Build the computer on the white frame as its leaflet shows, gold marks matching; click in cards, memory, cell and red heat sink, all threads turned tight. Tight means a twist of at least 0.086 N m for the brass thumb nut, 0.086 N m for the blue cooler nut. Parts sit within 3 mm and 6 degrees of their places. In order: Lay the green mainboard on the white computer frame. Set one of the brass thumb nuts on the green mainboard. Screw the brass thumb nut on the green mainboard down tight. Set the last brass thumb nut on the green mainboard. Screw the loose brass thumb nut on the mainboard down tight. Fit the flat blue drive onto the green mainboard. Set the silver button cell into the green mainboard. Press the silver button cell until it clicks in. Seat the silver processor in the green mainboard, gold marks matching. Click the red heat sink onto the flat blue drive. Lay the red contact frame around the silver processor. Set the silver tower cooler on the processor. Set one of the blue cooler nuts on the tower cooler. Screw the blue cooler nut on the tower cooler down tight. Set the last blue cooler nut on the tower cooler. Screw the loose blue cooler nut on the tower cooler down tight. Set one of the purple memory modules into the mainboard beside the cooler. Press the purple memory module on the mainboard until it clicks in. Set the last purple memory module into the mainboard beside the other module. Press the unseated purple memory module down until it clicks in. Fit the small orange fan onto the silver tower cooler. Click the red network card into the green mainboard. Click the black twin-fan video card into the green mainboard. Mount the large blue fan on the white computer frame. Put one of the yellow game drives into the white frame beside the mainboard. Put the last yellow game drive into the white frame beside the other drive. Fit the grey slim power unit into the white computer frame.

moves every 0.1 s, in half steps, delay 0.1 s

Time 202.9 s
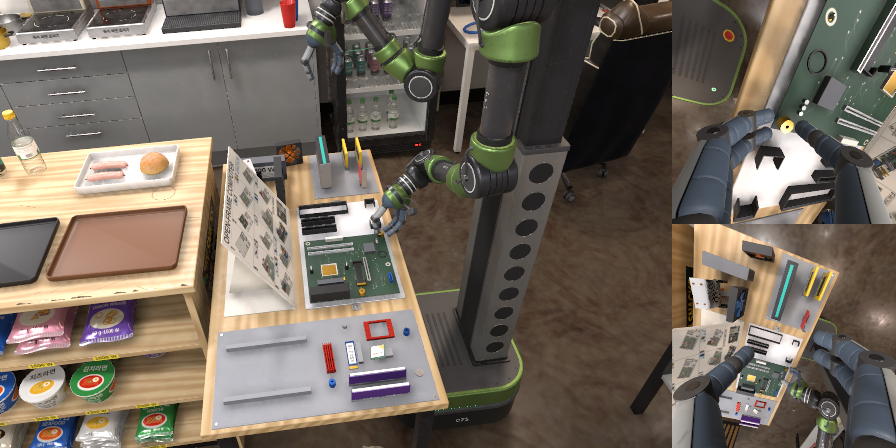C541 R485662618500600500586500550065t500458645i512540646m488540646e559666605 L525754543466593483417462459024t500521646i512481646m488480647e578666488

L483500473
L509500454
L527500437
L533502438i500506499
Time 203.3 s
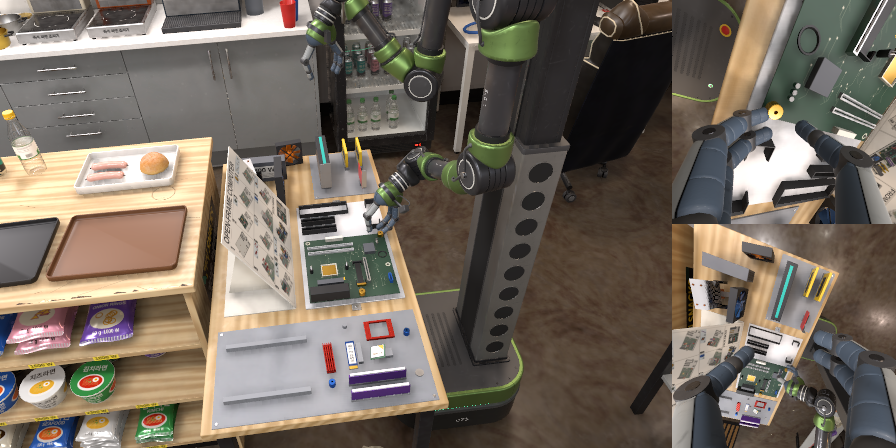C541 R485662618500600500586500550065t500458645i512540646m488540646e559666605 L521754543467593483417463458027t500521646i512475647m488480647e578666489

L535502474
L530504516
L504500554i500500501m500503499
L477498564i500500501
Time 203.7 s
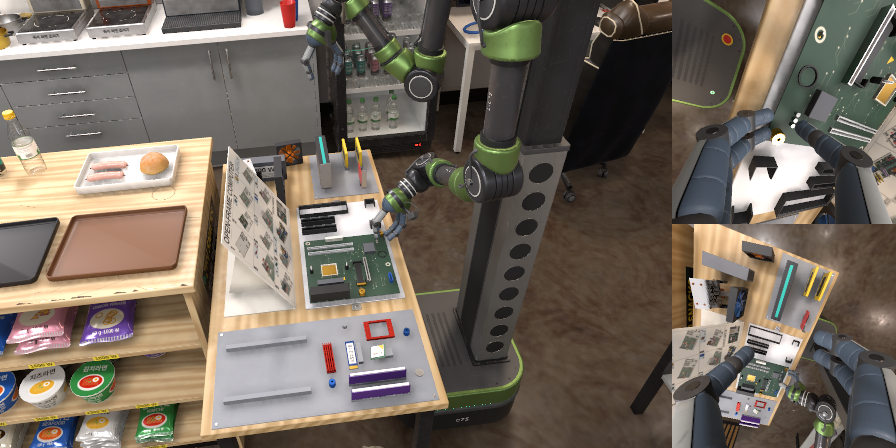C541 R485662618500600500586500550065t500458645i512540646m488540646e559666605 L526754538466593483417463458025t500521646i512480646m488479647e580666483

L459498540
L460498508i500500499
L483498473i500500499m500499500
L509500454
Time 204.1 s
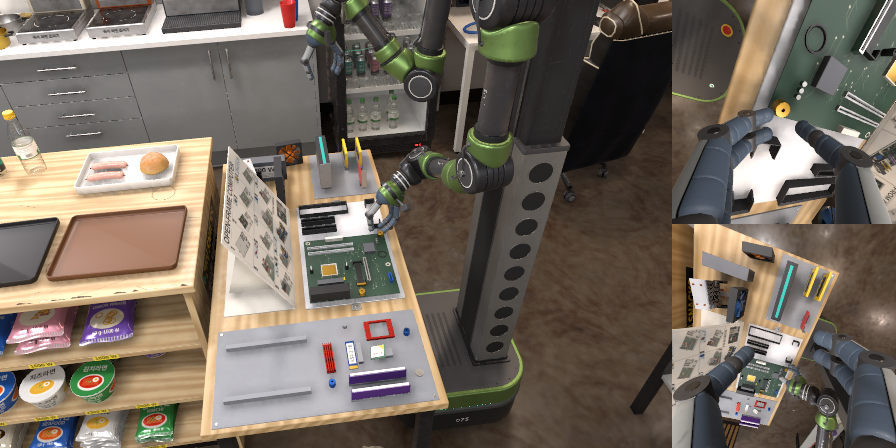C541 R485662618500600500586500550065t500458645i512540646m488540646e559666605 L521754546467593483417462459024t500521646i512480647m488481646e577666491

L527500437
L533502438i500507499
L535502474m500501500
L532504517i500501500m500505500
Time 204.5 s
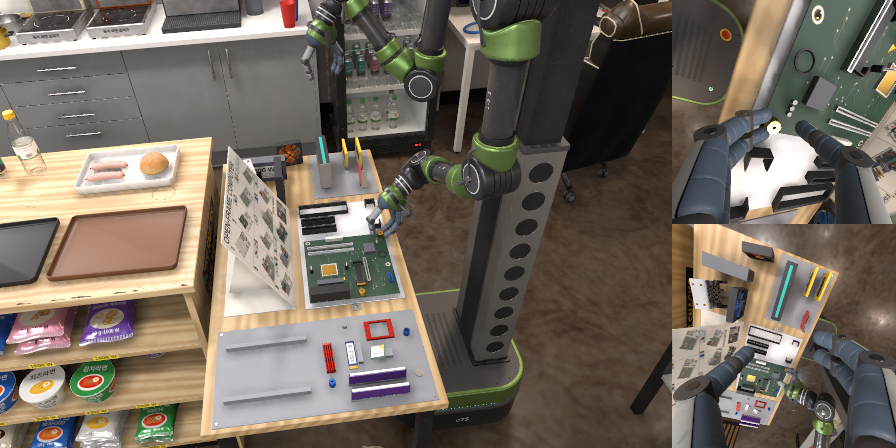C541 R485662618500600500586500550065t500458645i512540646m488540646e559666605 L524754539467593484417463458027t500521646i512479646m488475647e580666484

L506500555m500504500
L477498564m500501500
L459498540
L460498508
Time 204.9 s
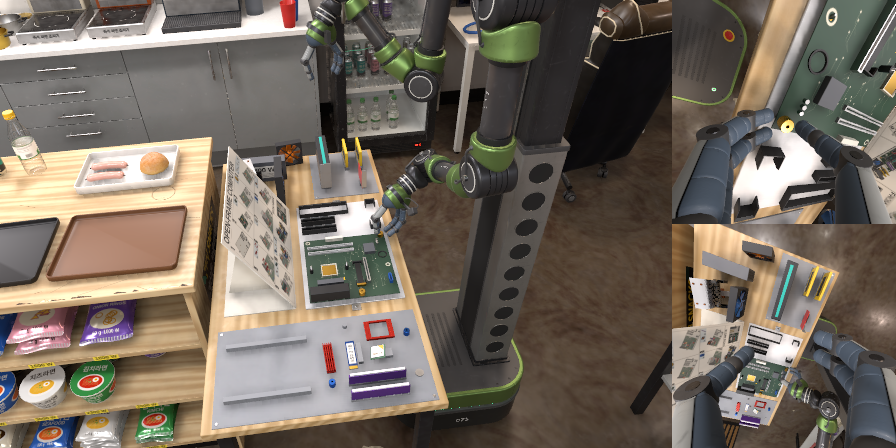C541 R485662618500600500586500550065t500458645i512540646m488540646e559666605 L525754543466593483417462459024t500521646i512480646m488480647e578666488

L483498473
L509500454
L527502437
L533502438i500507499
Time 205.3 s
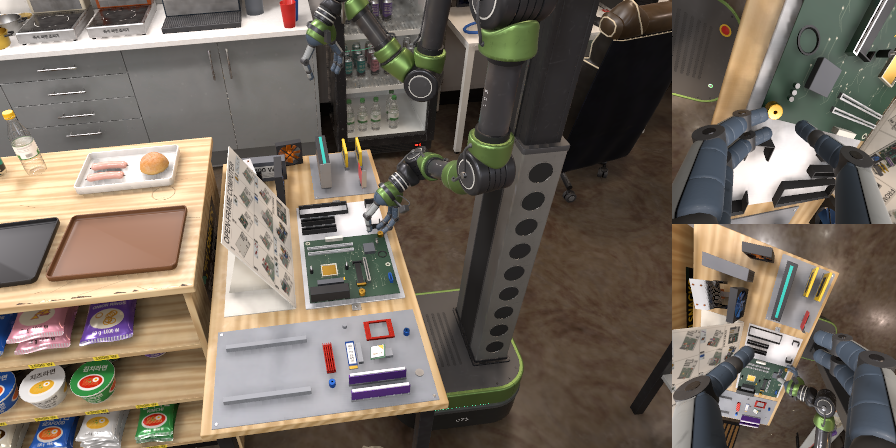C541 R485662618500600500586500550065t500458645i512540646m488540646e559666605 L521754543467593483417463458027t500521646i512475647m488480647e578666489

L535502474
L531502514i500501500m500505499
L504500554
L477498564
